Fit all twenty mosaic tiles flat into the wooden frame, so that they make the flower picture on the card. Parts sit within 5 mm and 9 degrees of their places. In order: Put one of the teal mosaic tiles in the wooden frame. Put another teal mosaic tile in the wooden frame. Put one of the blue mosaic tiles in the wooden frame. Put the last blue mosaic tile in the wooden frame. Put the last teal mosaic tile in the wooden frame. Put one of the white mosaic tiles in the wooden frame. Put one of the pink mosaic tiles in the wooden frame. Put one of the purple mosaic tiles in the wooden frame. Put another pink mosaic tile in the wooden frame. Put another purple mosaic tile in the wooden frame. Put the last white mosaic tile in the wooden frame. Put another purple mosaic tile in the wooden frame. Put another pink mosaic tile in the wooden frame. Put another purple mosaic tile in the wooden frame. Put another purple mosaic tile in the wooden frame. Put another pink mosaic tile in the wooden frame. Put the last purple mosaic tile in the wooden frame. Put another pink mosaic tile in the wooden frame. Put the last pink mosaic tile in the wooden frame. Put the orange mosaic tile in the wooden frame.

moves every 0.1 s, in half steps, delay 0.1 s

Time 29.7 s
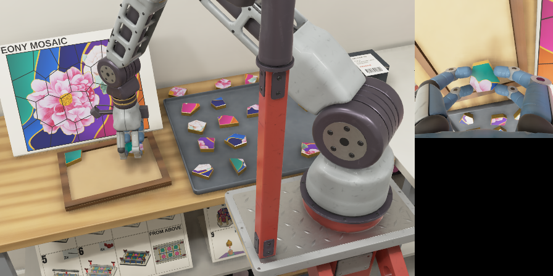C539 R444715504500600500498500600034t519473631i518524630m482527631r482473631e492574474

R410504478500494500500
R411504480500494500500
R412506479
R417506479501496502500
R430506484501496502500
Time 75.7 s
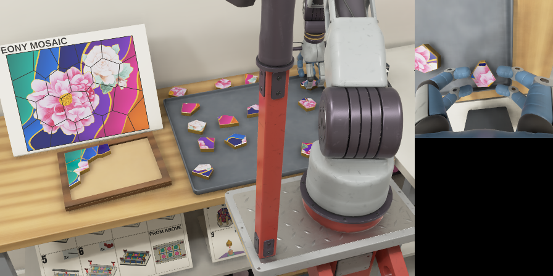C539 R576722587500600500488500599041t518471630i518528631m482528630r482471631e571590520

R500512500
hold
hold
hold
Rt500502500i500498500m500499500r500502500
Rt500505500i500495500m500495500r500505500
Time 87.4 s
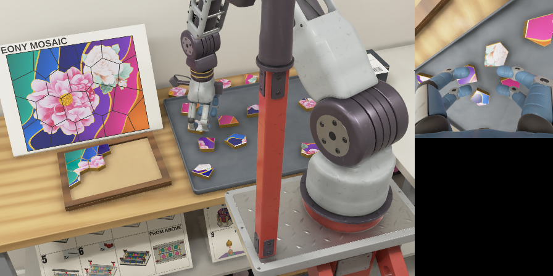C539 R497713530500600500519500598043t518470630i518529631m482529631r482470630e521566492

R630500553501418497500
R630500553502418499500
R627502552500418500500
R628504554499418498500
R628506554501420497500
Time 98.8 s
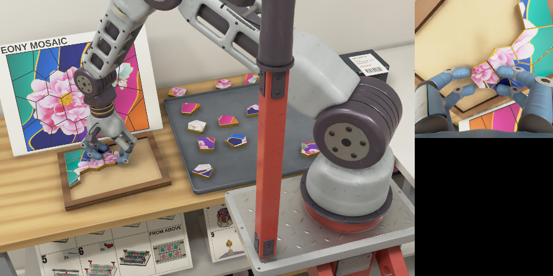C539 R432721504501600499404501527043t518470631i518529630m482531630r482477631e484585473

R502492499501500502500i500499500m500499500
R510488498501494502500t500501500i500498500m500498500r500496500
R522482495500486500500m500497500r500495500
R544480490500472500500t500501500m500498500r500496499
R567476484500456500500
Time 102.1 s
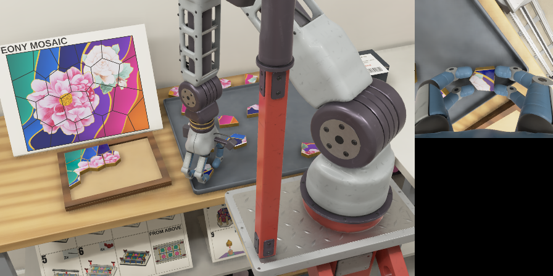C539 R493723489500600500453500412035t518474630i518526630m482525631r482474631e504567479

Rt500505500r500505500
Ri500495500m500499500r500505500
Rt500500499i500498499m500497498r500503498
Rt500502498i500495498m500494497r500506497
Rt500504497i500492496m500491496r500509495
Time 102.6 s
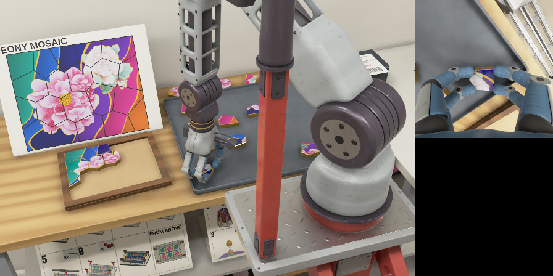C539 R493723489500600500453500412031t519477631i518523631m482523630r482477631e505566479

Rt500503498i500495498m500494498r500507497
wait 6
R500498500
R500492500
R500484500
R498478501
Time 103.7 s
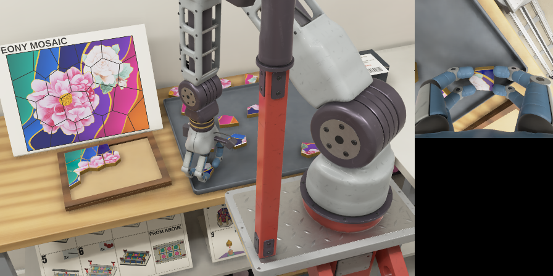C539 R493722489500600500453500412030t519477630i518523630m482523630r482477631e505566479

R491474504500510500500
R482474510499520498500
R469476518499536498500
R456480525500552500500
R445488530500564500500
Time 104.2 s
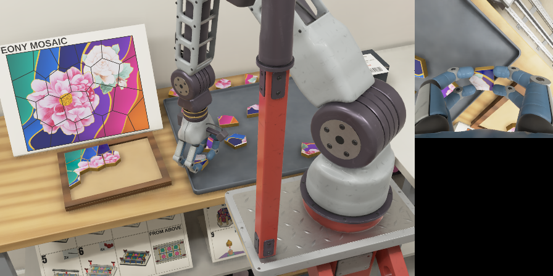C539 R489716492500600500437500422030t519477630i518523630m482523630r482477631e507562476

R438494533500572500500i500494498m500493498r500508496
R434498533500574500500t500504498i500493497m500492497r500509495
R435498532501574502500i500492497r500510495
R435500532501574502500
R435500532500576500500
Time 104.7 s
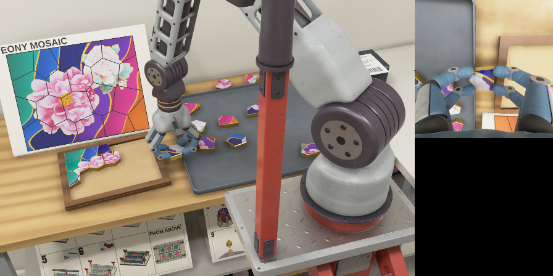C539 R473715500500600500403500475030t519477630i518523630m482523631r482477631e503565475

R433500531500576500500
R435500530501574502500
R434500529501574502500
R434500529501574502500
R431502528500576500500
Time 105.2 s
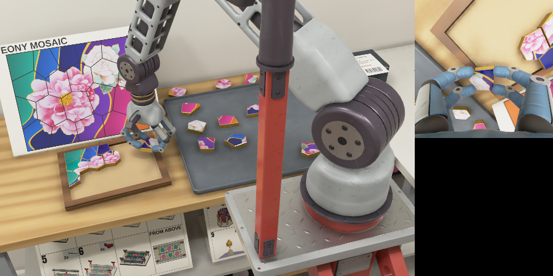C539 R456715508500600500408500540030t519477630i518523630m482523631r482477631e497571477

R433504527500576500500
R432506525501574502500
R436506523501570502500
R445506519501558502500
R456504515501546502500
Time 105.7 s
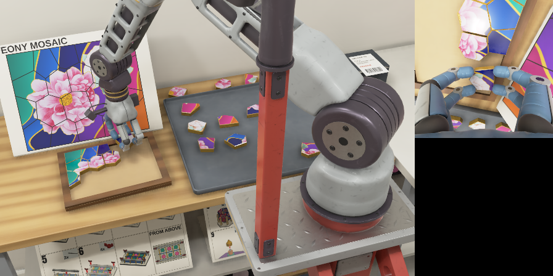C539 R439716515500600500451500587030t519477630i518523630m482523631r482477631e490581478

R473504507500530500500
R486504504500516500500t500503499i500493497m500493497r500508496
R496502502t500502500i500494498m500494498
Ri500495498r500507497
hold
hold
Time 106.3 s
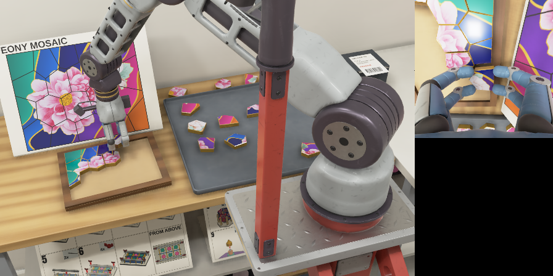C539 R434717516500600500468500595030t519477630i518523630m482523631r482477631e487585479

hold
R502502499502502499500
R504504498504502498500
R501506497
R500508500
R500510500
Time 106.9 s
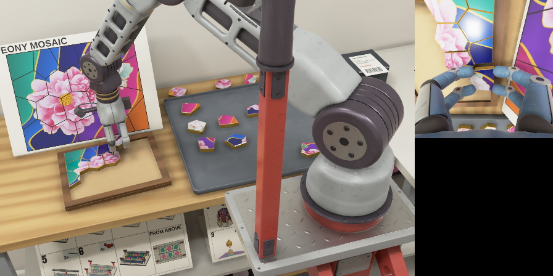C539 R434718516501600502469498595030t519477630i518523630m482523631r482477631e487585478

R501510497
R500508496
R500508496
R501508497
R499506498
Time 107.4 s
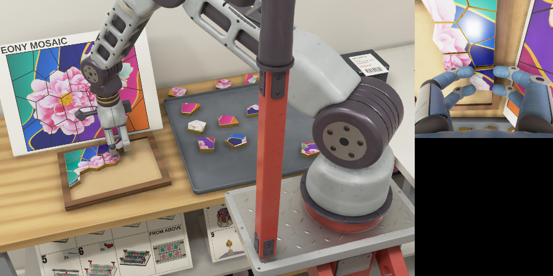C539 R434720515501600502469498595030t519477630i518523630m482523631r482477631e486586478

R497504499
hold
R498500501
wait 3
Rt500501500i500497499m500497499r500504498
Rt500500499i500499500m500499500r500501500
Rt500499500i500501500m500501500r500499500
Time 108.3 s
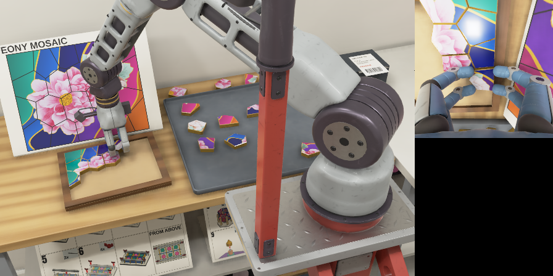C539 R434721515501600502469498595030t519477630i518523630m482523631r482477631e486587478

hold
Rt500498500i500502500m500502500r500498500
Rt500496500i500505500m500505500r500495500
Rt500492501i500508500m500508500r500492500
Rt500491503i500509502m500509502r500491502
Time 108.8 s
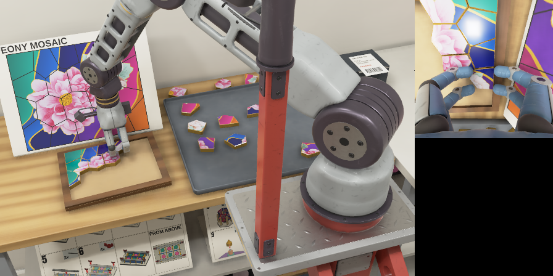C539 R434721515501600502469498595034t519475630i518525631m482525631r482475631e486587478

Ri500507503m500507503
Rt500495503m500504502
Rt499496502
Rt499496502
R502502499t500496502
R502500499
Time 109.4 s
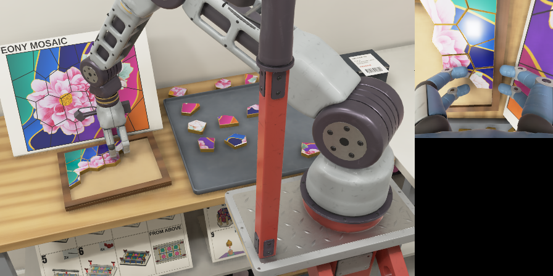C539 R434720515500600502469499595051t518467632i518534634m482534633r482466633e486587478

R502498499t500497502
R502496499498500501500
R512492502496496502500
R527486506498490501500t500501500
R550480511500480500500t500502499
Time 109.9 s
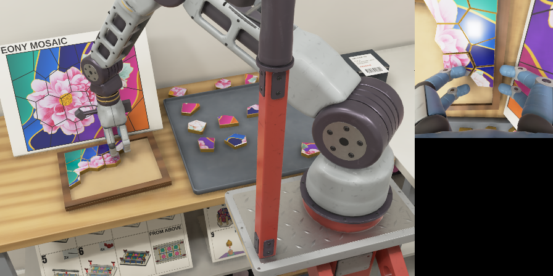C539 R435719515500600500468500595055t518463634i518534634m482534633r482466633e487586479

R580478520500468500500t500502499
R605480531500460500500
R620482540499454498500
R624488549499450498500
R624494560500448500500
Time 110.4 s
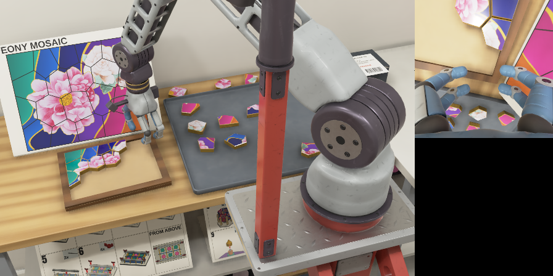C539 R456714521500600500442500582053t518466633i518534634m482534633r482466633e499575483

R617498569500448500500
R610498579501448497500
R602500591501446497500
R593500599501446497500
R584502608500448500500
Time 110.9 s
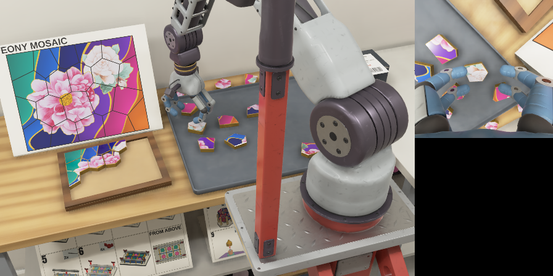C539 R485713540500600500412500547053t518466633i518534634m482534633r482466633e516572495

R573504614500448500500
R564506623502448499500
R552510626502448499500
R541512624502450499500
R530514615502454499500
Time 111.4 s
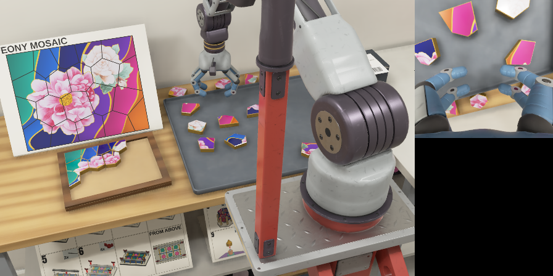C539 R503715570499600500400499502053t518466633i518534634m482534633r482466633e529582510

R522514595502462499500
R514514568502474499500
R506512539502486499500
R501508517502494499500
R499506507
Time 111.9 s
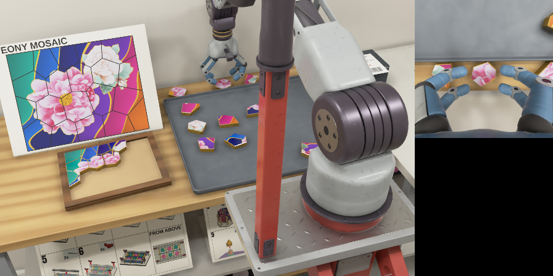C539 R509718591500600500404500473053t518466633i518534634m482534633r482466633e533598519

hold
R500502500500500500500
hold
hold
R500510500
R498520501
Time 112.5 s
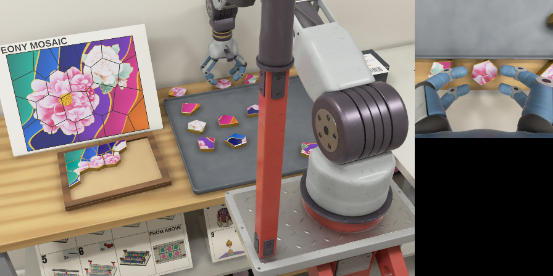C539 R509719592500600500404500473053t518466633i518534634m482534633r482466633e533599520

R498526501
R500524500
R500520500
R500514500
hold
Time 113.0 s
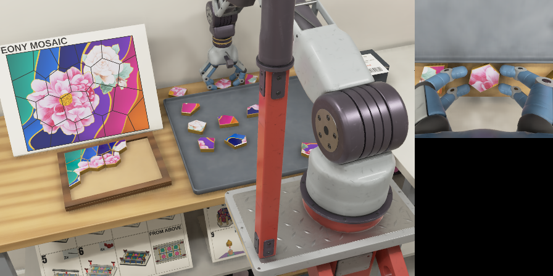C539 R509725592500600500404500473053t518466633i518534634m482534633r482466633e532603521

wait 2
Rt500504497i500496497m500496497r500504497
Rt500505497i500495497m500495497r500505497
Rm500495498r500505498
Ri500496499m500496499r500504499
Rt500501500i500495500m500495500r500505500
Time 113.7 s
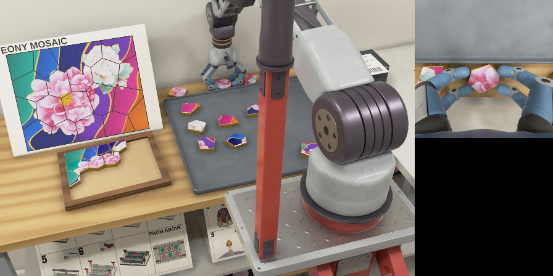C539 R509725592500600500404500473044t518470630i518530631m482529631r482471630e532604521

Rt500501500i500495500m500495500r500505500
Rt500505500i500500499m500495500r500500501
Rt500505500i500500499m500495500r500500499
Rt501500500m500495499r500500499
Rm500494499
Rt500500499m500494499
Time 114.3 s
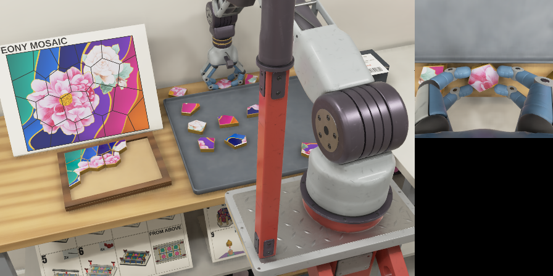C539 R509725592500600500404500473041t518472631i518529631m482526631r482472631e532603521

Rm500495499
Rm500495500
Rm500494500
hold
Rm500494499
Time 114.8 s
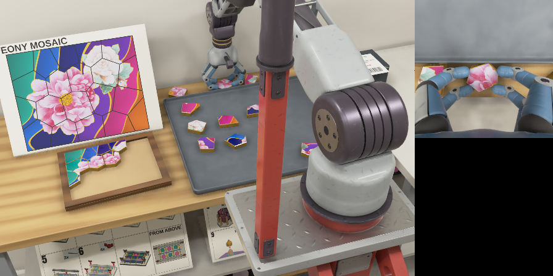C539 R509725592500600500404500473043t518470631i518529630m482521632r482471630e532603521

Rt500498500m500493498
hold
Rm500493498
Rm500494499
Rm500494499
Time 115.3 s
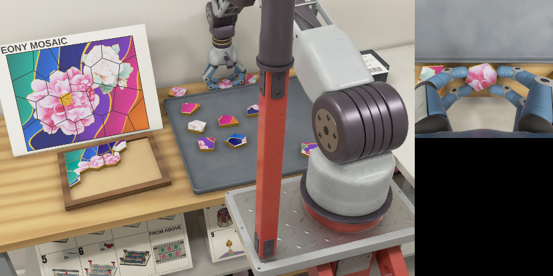C539 R508725592500600500404500473045t518467631i518529630m482517631r482471631e532604521

Rm500494499
R501502497m500494499
Rt500501500m500493499
Rr500501500
Rm500493498
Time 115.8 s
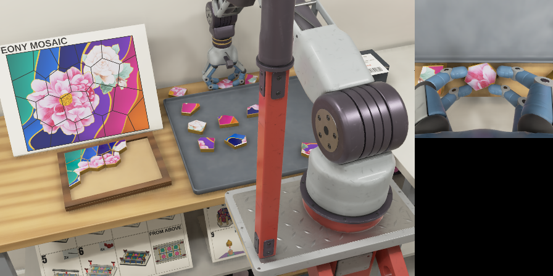C539 R508725592500600500404500473046t518466631i518529630m482515632r482470631e532603521

Rm500492498r500501500
hold
R500500500
Rm500492498
Rm500492498
